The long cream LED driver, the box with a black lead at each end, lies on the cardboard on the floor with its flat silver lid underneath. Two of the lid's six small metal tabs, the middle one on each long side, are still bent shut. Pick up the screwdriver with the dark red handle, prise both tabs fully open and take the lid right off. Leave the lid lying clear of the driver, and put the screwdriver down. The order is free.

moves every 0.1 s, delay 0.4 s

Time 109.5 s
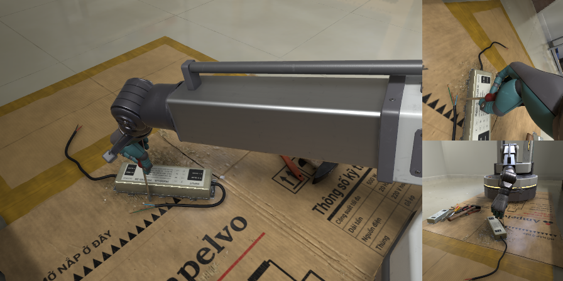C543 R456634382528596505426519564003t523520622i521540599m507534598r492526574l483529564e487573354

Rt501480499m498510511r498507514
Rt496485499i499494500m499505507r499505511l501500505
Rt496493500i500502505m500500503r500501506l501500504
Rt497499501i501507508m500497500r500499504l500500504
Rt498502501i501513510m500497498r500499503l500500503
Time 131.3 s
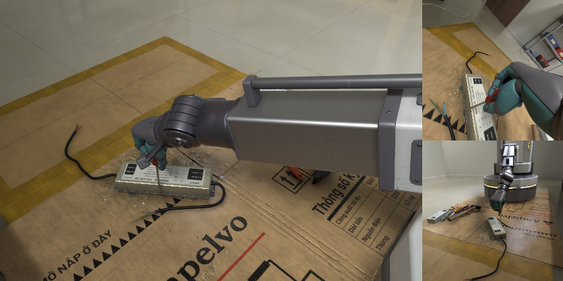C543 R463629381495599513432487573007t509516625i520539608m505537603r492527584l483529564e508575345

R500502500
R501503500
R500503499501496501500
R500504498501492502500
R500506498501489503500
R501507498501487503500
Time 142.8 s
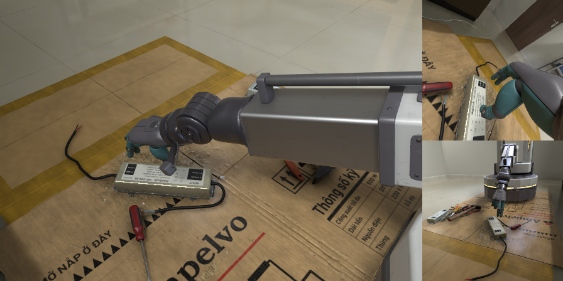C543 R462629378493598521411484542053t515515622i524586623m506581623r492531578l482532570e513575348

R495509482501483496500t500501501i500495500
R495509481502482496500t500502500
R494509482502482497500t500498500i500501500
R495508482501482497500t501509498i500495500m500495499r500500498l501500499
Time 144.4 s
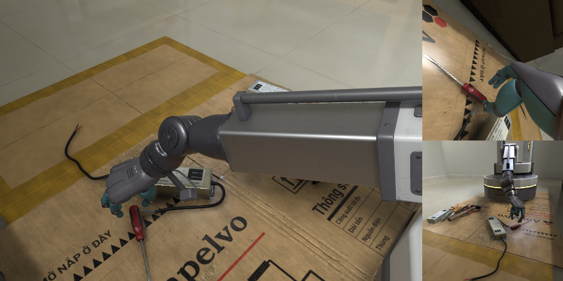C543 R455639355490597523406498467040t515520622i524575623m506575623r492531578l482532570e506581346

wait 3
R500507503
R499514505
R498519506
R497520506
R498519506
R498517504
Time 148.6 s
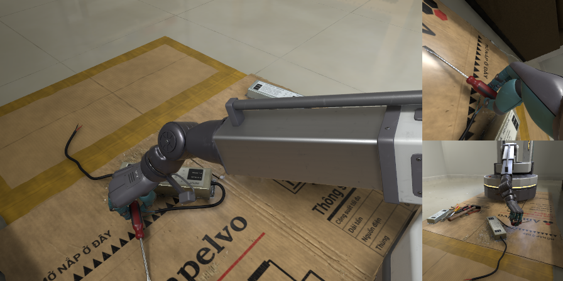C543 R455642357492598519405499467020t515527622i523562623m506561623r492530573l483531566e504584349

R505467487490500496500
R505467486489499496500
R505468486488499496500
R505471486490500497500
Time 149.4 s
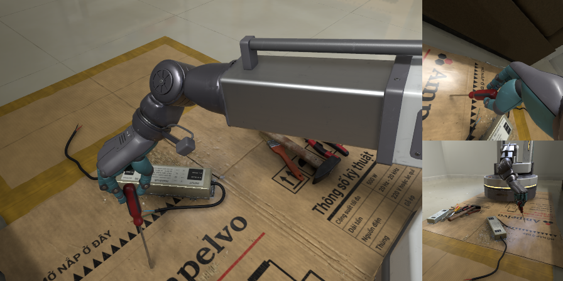C543 R459614346501600494406499467019t515527622i523561623m506561623r492530573l483531566e505560349

R500512500507500502500
R500515500
R500518500
R500516500
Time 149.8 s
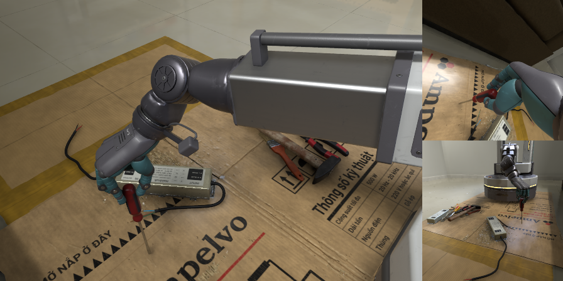C543 R460614343498600503406499467018t515528622i523561623m506561623r492530573l483531566e507559344

R500511500
hold
hold
R505504496498500504500
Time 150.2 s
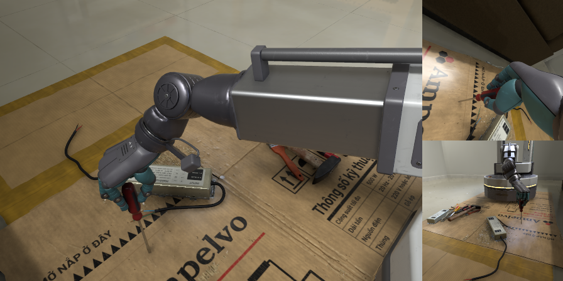C543 R460619344497600506406499467018t515528622i523560622m506561623r492530573l483531566e507563343

R509503493496500507500
R512503491495500509500
R512504491494500509500
R511507492495500508500
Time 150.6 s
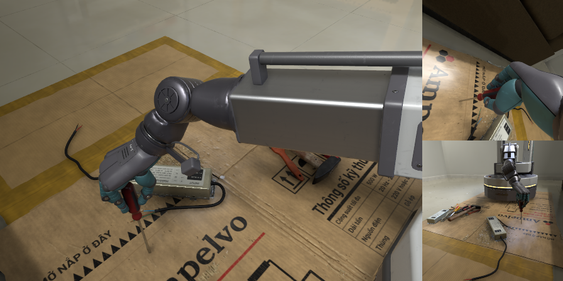C543 R460620343495600505406497467018t515528622i523560622m506561623r492530572l483531565e509565342

R508510494496500506500
R505513496
R502515498499500501500
R500515500
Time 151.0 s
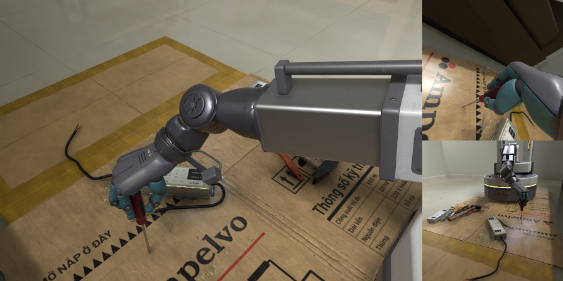C543 R464620339483599498407484468018t515528622i523560622m506562623r492530573l483531565e518569341

R500513501
R500512501t499502500i500499500m500497499
R500510500
R500507500m500498499
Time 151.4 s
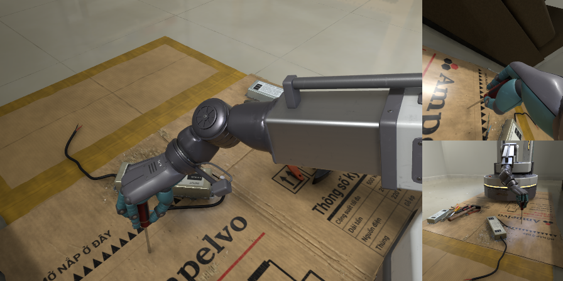C543 R465626338481598496407480468015t515531621i523560622m506560623r492530573l483531565e520574341

hold
hold
Rt499496500
hold
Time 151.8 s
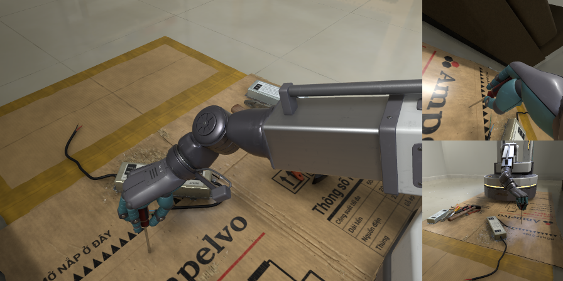C543 R465628338480598496407480468015t515530622i523559622m507560623r492530573l483531565e520576341

hold
Rt499496500
Rt499496500
Rt499496500
Rt499496500
Rt499496500m500499500
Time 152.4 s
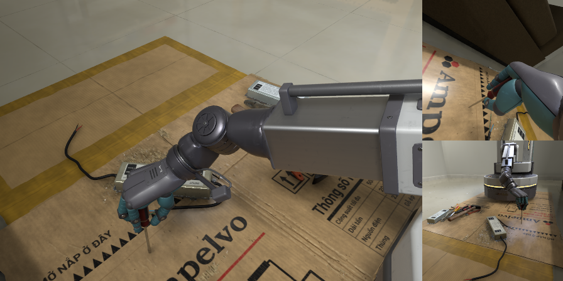C543 R465628338480598496407480468019t514526622i523559622m507560623r492530573l483531565e520577341

Rt499496500
Rt499496500
Rt499496500
hold
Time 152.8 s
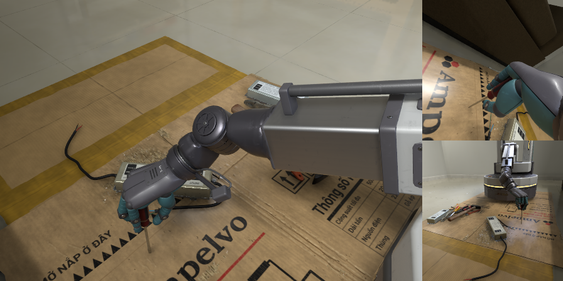C543 R465628338480598496407480468024t513521622i523559622m507560623r492530573l483531565e520577341

R500506499500500500500t500497500
R499506499499500504500
R497506499499500507500
R496506500499500508500t500499500
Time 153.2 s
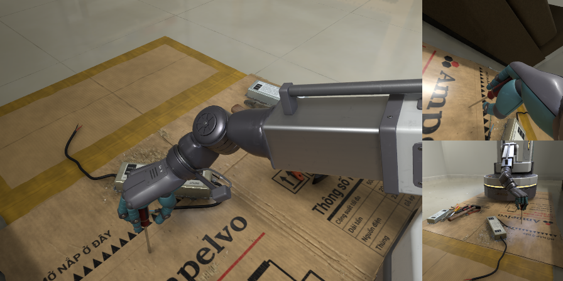C543 R465628338480598496407480468028t512517622i523559622m507560623r492530573l483531565e520577341

R497506500499500508500t500499500
R498506500
Rt500499500
R500506500500500501500t500499500
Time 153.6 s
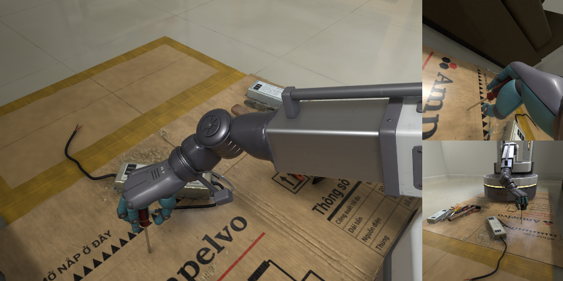C543 R464628338472596496409472468029t512515622i523559622m507559623r492530573l483531565e522579341

hold
Rt500499500
Rt502504500i499498499m500499500r500499500l501500500
Rt501504500m499498499
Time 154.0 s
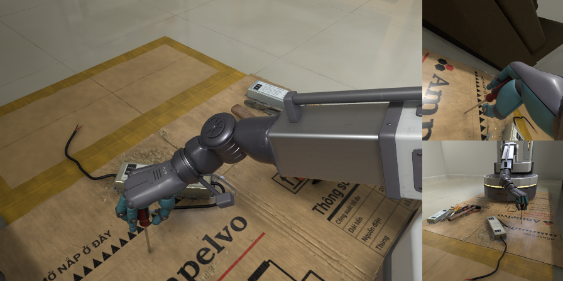C543 R463628338468595495410468469030t512514622i523559622m506559623r492530573l483531565e523580341

Ri499498499
Rt500504500i499498499m499498499
Ri499498499m500498499r500499500l501500500
Ri500498499m500498499
Rt500502500i500498499m500498499
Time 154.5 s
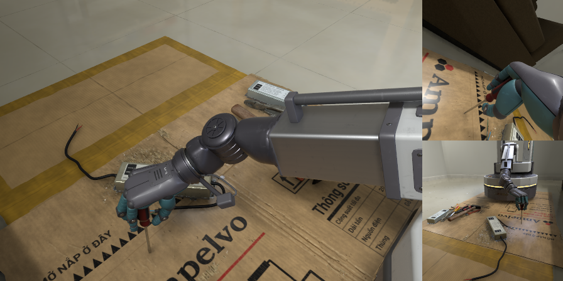C543 R463628338468595495411468469026t513517622i522557621m506558622r492529573l483531565e523581341

Rt500502500i500498499m500498499
Ri500498499m500498499r500499500l501499500
Ri500498499m500498499
Ri500498499m500498499
Rt500502500i500498499m500498499
Ri500498499m500498499r500499500l501500499
Rt502515499i499489494m499490493r499498500l500499499
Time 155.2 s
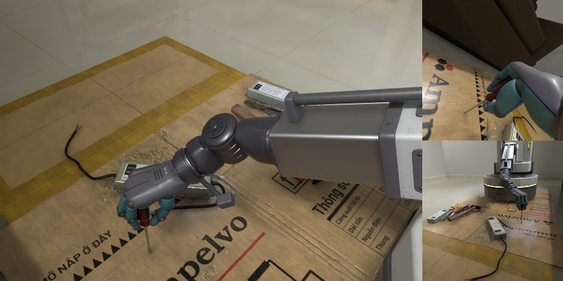C543 R463628338468595495411468469017t513520622i521552619m506553620r492527574l484530565e523581341

Rt503523498i499489494
Rt504527496i498488493m501487491
Rt504530493i497487492m503485489
R499506499t505535489
Rt504536487m501485489
Rt504538485
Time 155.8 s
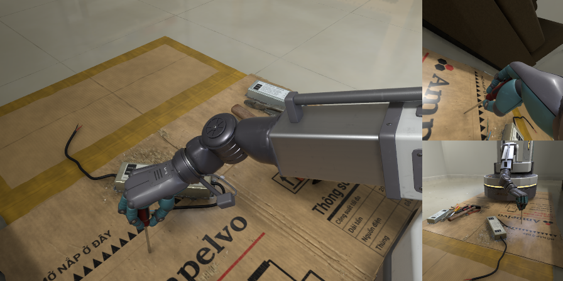C543 R463628338468595495410468469009t514523624i523546616m503549617r492526574l484529564e523580341

Rt500522492i499488492
Rt498517493i499486491
Rt496512493
Rt495509494m500485488
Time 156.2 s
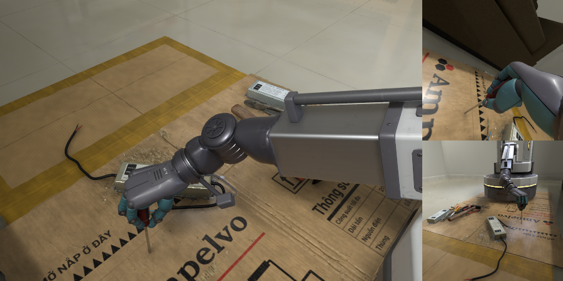C543 R463628338468595495410469469009t515524625i521546616m505549617r491526574l484529564e523580341

Rt494507496r501500500
Ri500488492m501485488r501501500
Rt497511497m502486488
hold
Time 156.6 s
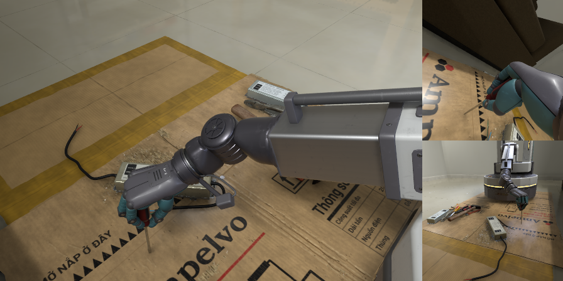C543 R463628338468594495411468469010t514521623i520545615m505548616r491525574l484529564e523581341

hold
hold
R500498506500501500500
R500489512500503501500
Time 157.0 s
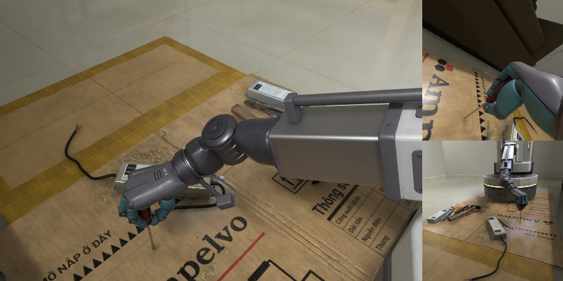C543 R463628338468594495411468469011t511517622i520540613m505545614r492526574l484529564e523581341

R500476518499505502500
R499465522498506502500
R500467530497506502500
R501475537497506502500
R501486544497505501500
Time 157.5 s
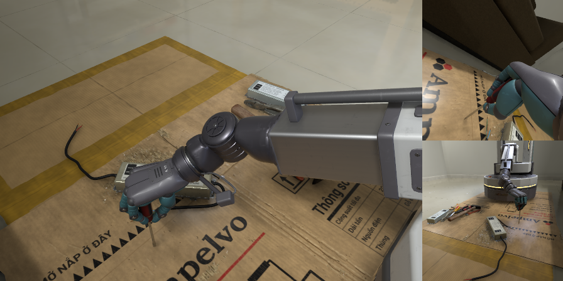C543 R463626341467594495410467471011t510517622i520540612m504545614r492526574l484529564e524576343

R501494547497505500500
R502498549496504500500
R502498549496504500500
R502499550496504500500
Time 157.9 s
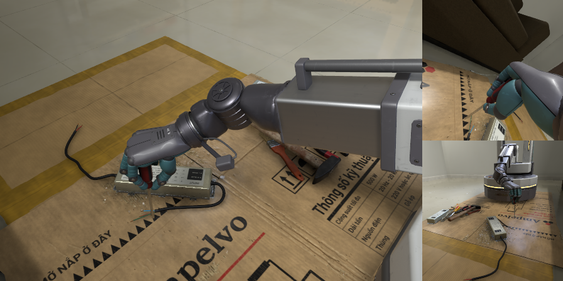C543 R463613354464593494409464481011t510517622i520540612m505545614r492526574l484529564e525569354

R502499549497504500500
R503499549497504501500
R502500547497504500500
R501506539496504500500
